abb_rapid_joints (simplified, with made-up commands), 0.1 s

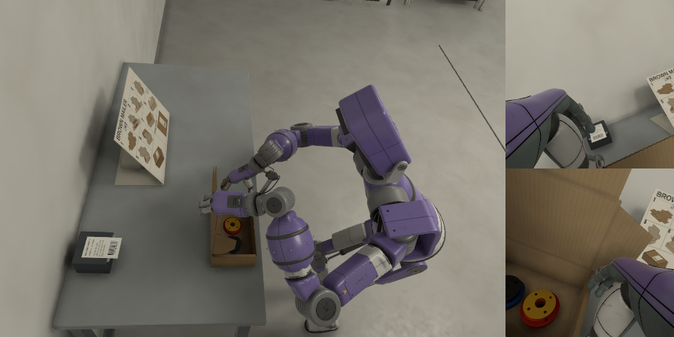R joints 65 41 -37 123 36 -86 60, 508 -123 874, -1 25 -97, 100 -7 -3, 75, tips 15 2 124, 23 95 125, 4 90 125, -13 92 122. L joints 104 37 -43 111 47 -85 58, 601 95 1126, 32 -31 -90, -94 -1 -33, 34, tips 16 -22 124, 21 -71 125, 4 -72 125, -12 -71 122. Torso joints 374. Base. Camera 626 708 2054, -12 -63 -77, -99 6 11
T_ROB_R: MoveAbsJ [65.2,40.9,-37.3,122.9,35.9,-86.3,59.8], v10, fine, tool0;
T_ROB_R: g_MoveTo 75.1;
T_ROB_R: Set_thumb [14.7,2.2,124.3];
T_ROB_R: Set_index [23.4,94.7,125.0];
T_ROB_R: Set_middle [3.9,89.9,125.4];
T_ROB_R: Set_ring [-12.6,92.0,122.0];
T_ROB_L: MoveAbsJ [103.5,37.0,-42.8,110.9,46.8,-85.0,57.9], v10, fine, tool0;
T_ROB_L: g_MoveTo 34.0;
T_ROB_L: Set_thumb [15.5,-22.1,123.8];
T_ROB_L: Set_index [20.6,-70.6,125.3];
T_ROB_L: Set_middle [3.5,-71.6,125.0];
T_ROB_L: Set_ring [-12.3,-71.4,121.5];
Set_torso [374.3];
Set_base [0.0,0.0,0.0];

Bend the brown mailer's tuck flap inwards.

T_ROB_R: MoveAbsJ [64.7,40.4,-38.3,121.5,35.8,-86.3,59.6], v100, fine, tool0;
T_ROB_R: g_MoveTo 60.3;
T_ROB_R: Set_thumb [15.2,7.2,125.3];
T_ROB_R: Set_index [21.4,88.2,126.0];
T_ROB_R: Set_middle [3.8,90.0,125.4];
T_ROB_R: Set_ring [-12.6,92.2,122.0];
T_ROB_L: MoveAbsJ [107.8,29.6,-49.3,109.0,38.6,-90.5,59.9], v300, fine, tool0;
T_ROB_L: Set_thumb [15.4,-21.4,123.8];
T_ROB_L: Set_index [20.9,-70.8,124.9];
T_ROB_L: Set_ring [-12.2,-72.0,121.4];
